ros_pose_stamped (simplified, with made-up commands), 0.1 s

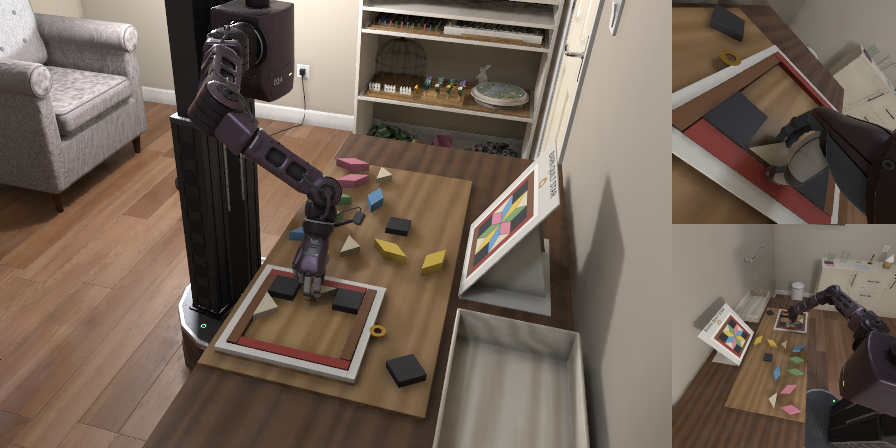R 469 -450 39, -3 13 -99, 19 -97 -14, 34, tips 12 16 104, 20 62 106, 5 63 105, -8 35 51, -18 34 46. Base. Camera 920 -1322 824, -36 76 -54, 89 45 3
pose: {position: {x: 0.4688, y: -0.4501, z: 0.0391}, orientation: {x: -0.993, y: -0.098, z: 0.007, w: 0.068}}
gripper: {position: 0.0341}
thumb: {thumb_x: 0.0124, thumb_y: 0.0157, thumb_z: 0.1043}
index: {index_x: 0.0202, index_y: 0.0617, index_z: 0.1058}
middle: {middle_x: 0.0046, middle_y: 0.0630, middle_z: 0.1055}
ring: {ring_x: -0.0082, ring_y: 0.0346, ring_z: 0.0513}
little: {little_x: -0.0179, little_y: 0.0340, little_z: 0.0460}
base: {forward: 0.0000, left: 0.0000, turn_left: 0.000}

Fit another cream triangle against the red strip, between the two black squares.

pose: {position: {x: 0.4683, y: -0.4490, z: 0.0383}, orientation: {x: -0.993, y: -0.098, z: 0.008, w: 0.067}}
gripper: {position: 0.0379}
thumb: {thumb_x: 0.0124, thumb_y: 0.0122, thumb_z: 0.1043}
index: {index_x: 0.0202, index_y: 0.0621, index_z: 0.1058}
middle: {middle_x: 0.0046, middle_y: 0.0634, middle_z: 0.1054}
ring: {ring_x: -0.0084, ring_y: 0.0339, ring_z: 0.0520}
little: {little_x: -0.0176, little_y: 0.0341, little_z: 0.0459}
base: {forward: 0.0001, left: 0.0000, turn_left: 0.000}
